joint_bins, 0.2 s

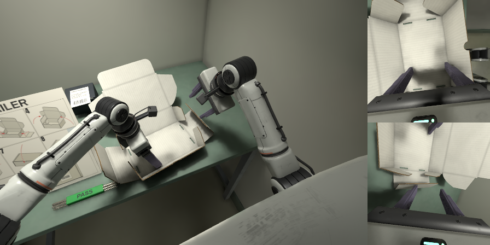R joints 20 17 -2 111 21 -97 -89, 546 -272 123, 53 8 -85, 84 12 53, 75. L joints 53 4 -66 69 55 -81 -27, 493 -57 17, 3 -24 -97, -99 -14 0, 106. Torso joints 396. Base. Head -24 50. Camera 137 -31 581, 59 -26 -76, -41 -91 0

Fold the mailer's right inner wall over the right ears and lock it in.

128 123 118 137 119 125 136 150 128 128 128 128 128 128 128 212 128 128 128 128 128 128
